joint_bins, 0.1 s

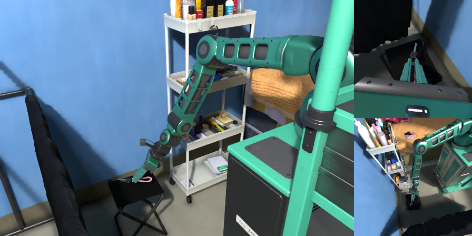R joints -4 93 17 77 -12 -13 124, 897 259 309, 34 49 -80, 82 -58 0, 12. Camera -136 613 1201, 77 -43 -48, -50 -87 -2

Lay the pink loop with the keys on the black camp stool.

127 131 127 123 127 129 129 0
